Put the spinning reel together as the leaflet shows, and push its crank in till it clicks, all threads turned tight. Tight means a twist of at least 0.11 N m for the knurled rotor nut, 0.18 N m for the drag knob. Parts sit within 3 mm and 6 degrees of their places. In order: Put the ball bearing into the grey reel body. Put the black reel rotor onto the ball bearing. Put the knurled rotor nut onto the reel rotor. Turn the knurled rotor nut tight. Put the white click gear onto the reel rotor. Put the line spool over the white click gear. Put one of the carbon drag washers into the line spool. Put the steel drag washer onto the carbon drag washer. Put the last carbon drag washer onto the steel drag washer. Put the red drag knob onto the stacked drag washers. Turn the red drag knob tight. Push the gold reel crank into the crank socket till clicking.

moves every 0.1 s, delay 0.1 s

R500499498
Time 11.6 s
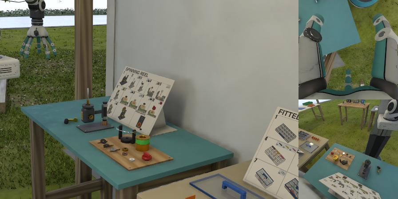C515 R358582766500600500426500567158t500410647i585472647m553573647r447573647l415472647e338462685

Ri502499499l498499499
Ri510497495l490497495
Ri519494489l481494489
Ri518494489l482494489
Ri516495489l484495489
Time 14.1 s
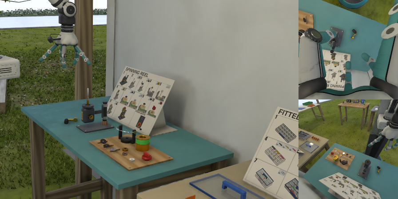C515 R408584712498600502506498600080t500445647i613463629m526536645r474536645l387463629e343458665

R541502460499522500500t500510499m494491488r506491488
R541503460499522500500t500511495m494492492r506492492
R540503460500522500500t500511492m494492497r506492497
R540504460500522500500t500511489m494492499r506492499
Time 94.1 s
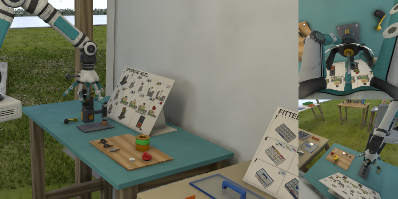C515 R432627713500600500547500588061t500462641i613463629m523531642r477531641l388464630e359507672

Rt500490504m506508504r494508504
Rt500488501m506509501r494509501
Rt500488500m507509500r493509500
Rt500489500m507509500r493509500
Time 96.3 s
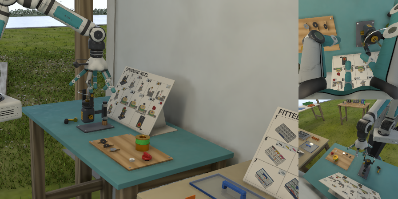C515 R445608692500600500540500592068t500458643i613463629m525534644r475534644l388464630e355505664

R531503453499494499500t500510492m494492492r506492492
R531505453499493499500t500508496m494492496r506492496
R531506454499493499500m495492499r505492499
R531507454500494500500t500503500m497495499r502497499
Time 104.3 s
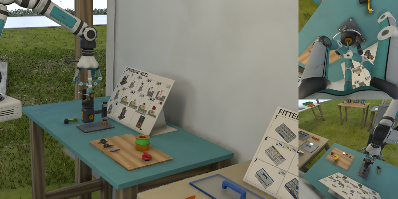C515 R432611713500600499584500555018t500483632i594469643m510514632r490514632l406470643e351505668

hold
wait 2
R500499498
R500499497
hold
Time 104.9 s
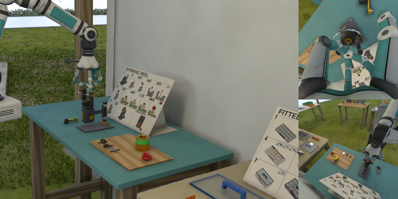C515 R432611713500600500584500555018t500483632i594469643m510514632r490514632l406470643e352505668

hold
R500500499
hold
R500501500
R500505500
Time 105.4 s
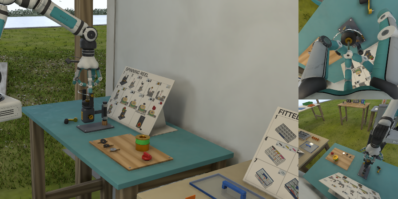C515 R432611713500600500584500555018t500483632i594469643m510514632r490514632l406470643e352505668

R499509500
R499510500
R500511500
R500512499
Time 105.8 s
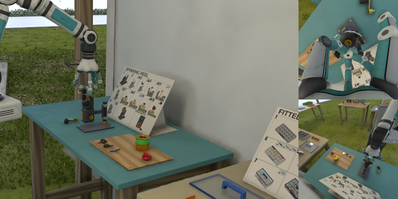C515 R432614713500600500584500555018t500483632i594469643m510514632r490514632l406470643e353505669

R500512499
R500509499
R499505499t500501499m499499500r500499500
R499502499t500501500m500501500r500501500
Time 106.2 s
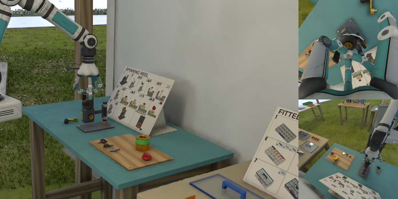C515 R432619713500600500584500555018t500483632i594469643m510514632r490514632l406470643e355506670

Rt500499500
Rm501501500r500501500
Rt500498500r499501500
Rm501501500
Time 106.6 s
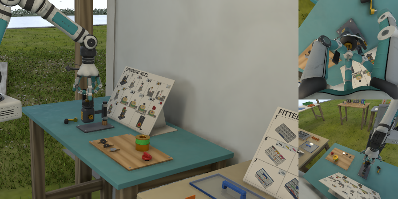C515 R432620713500600500584500555021t500482632i594469643m511515632r490515632l406470643e355506670

hold
hold
hold
hold
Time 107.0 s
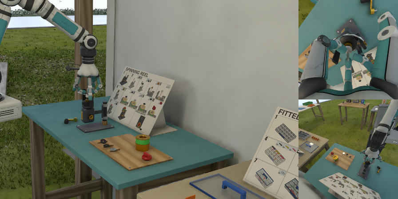C515 R432620713500600500584500555023t500481632i594469643m511516632r489516632l406470643e355506670

R500491499
R500482498t500499500m501501500r499501500
R503477496t500495500i505498497m503504500r497504500l495498497
R507479492t500491500i511497493m505507500r495507500l488496492
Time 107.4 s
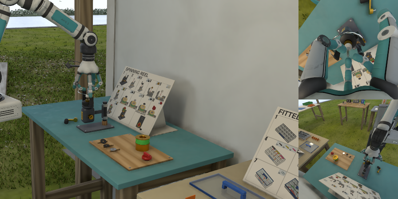C515 R432615713500600500584500555024t500480632i594469642m512516632r488516632l406469643e354505669

R518486484t500489501i515495490m507509501r493509501l486495490
R530493475t500489505i513496491m507510505r493510505l489497492
R539498467t500489509i508497493m507510509r493510509l492497493
R542500464t500490510i504499496m505507509r493510511l495498495
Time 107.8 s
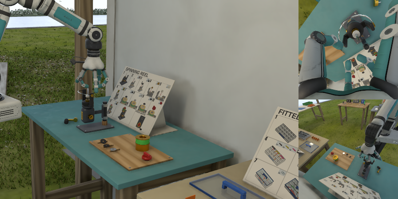C515 R439610707500600500584500555045t500469634i608465633m518525633r482525634l393465634e355506668

R543502463t500491509m506508510r495507509l496499496
R543503463i502499498r496505506
R543504463i502499498m503504504
R543505463
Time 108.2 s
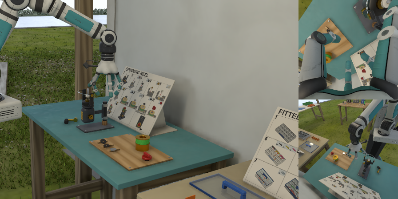C515 R459611689499600500584501555072t500457646i608465633m526536646r474536646l388464629e367509666

R542506464i504499496
R542508464t500499500
R542511464i503499498
R541514464500499499500
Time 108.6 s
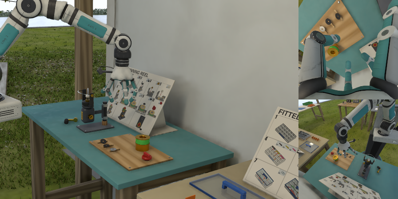C515 R477615672499600500584501555073t500456646i608465633m527537647r474536647l387464629e380516663

R540519466i504499496
R538523468
R534530471
R529535475
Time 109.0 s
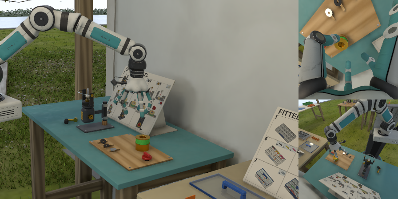C515 R492622659499600501583501556074t500455646i612464630m527537647r474536647l387464629e395528658

R520536482
R511533490
R504525496
R500516499
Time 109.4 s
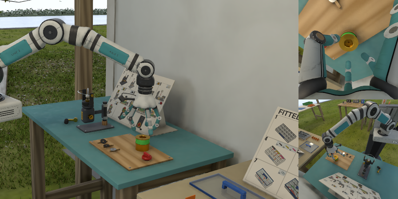C515 R501637650499600501583501556074t500455646i613464629m527537647r474536647l387464629e405541654

R499507500
hold
hold
hold
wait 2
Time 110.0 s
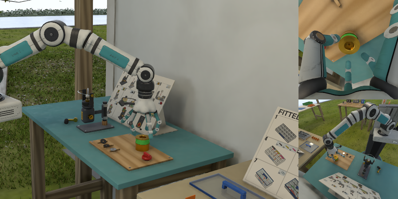C515 R501642650500600500583500556074t500455646i613464629m527537647r474536647l387464629e406543654

R498498501
hold
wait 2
R499505501
R498511501
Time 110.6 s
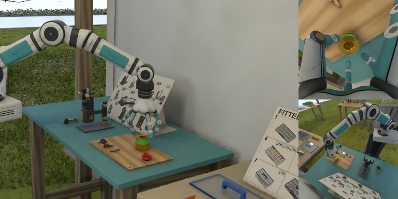C515 R501642650500600500583500556074t500455646i613464629m527537647r474536647l387464629e406542654

R498516501
R498516500
R499513500
R499508500
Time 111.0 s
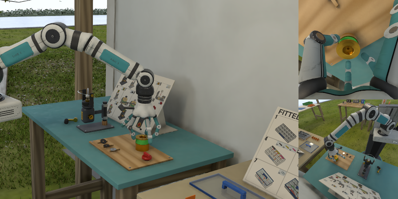C515 R501648651500600500583500556074t500455646i613464629m527537647r474536647l387464629e408545654

hold
hold
Rt500503498m499498499r501498499
Rt500506494m497496495r503496495
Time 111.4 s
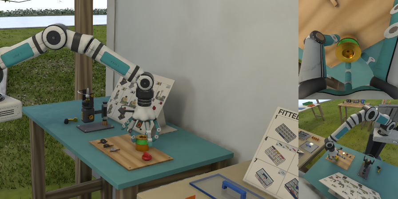C515 R501651651500600500583500556074t500456646i613464629m527537647r474536647l387464629e408546654

Rm497496495
Rt500504494m497496494r503496494
Rt500502498m499500500r501500500
Rt500504499i498500502m498498500r502498500l502500502
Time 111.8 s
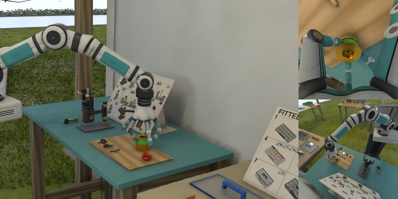C515 R501651651500600500583500556061t500462639i613464629m523532641r477531641l387464629e408546654

Rt500506499i495502505m497496500r503496500l505501504
Rt500506498i494502505l506502505
Ri494502505l506502505
Ri494502505l506502505
Ri494502505l506502505
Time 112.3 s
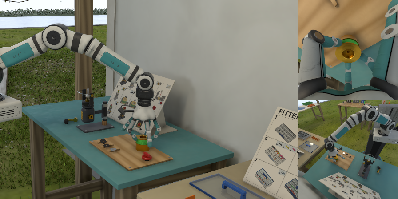C515 R501651651500600500583500556059t500464639i608465634m522531642r478531642l392465633e408546654

Ri494502504l506502504
Ri494502504l506502504
Ri495502503l506502504
R499494500i494502504l507502504
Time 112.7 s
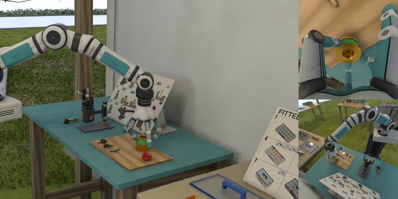C515 R501651651500600500583500556059t500464639i600468640m522531642r478531642l400467639e408546654

R498487500i494502503l507502504
R498476500m497496498r503496498l506502503
R496467501i497501501l505502503
R493457505i496501502
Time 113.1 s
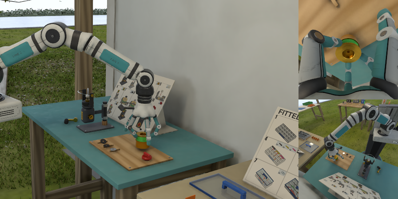C515 R501646651500600500583500556059t500464639i593470643m522531642r478531642l408470643e407544654

R488451509
R483450513
R479453516
R473459521
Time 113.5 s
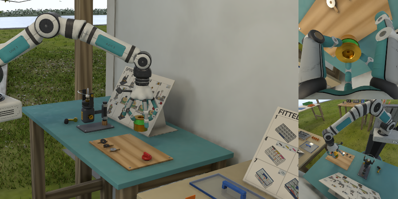C515 R497627655500600500583500556059t500464639i590471645m522531642r478531642l411471645e399533656

R469463524
R466467527
R464471528
R462476530
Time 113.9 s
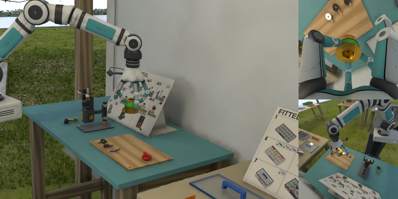C515 R485611665500600500583500556059t500464639i589471645m522531642r478531642l411471646e387521660

R460480531
R459483531
R459485531500501500500
R459488532
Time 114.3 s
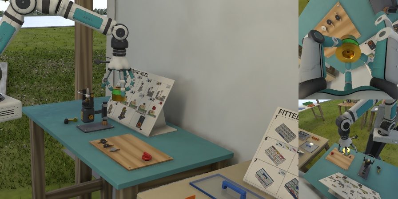C515 R470603679500600500583500556059t500464639i589471645m522531642r478531642l411471646e373512663

R459490533500500501500
R459492533
R459493532
R459494531
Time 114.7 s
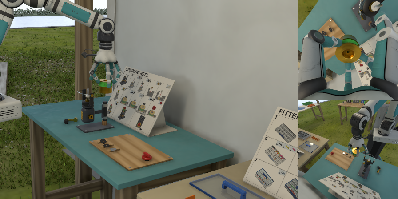C515 R455599692501600499584500555059t500464639i589471645m522531642r478531642l411471646e360507665

R461496530
R466498527
R472498522
R481498514
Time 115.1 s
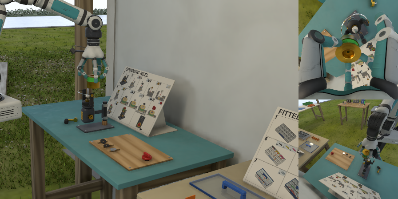C515 R437597708500600499583500555059t500464639i589471645m522531642r478531642l411471646e350504666

R488499508
R495499504
hold
R500499499
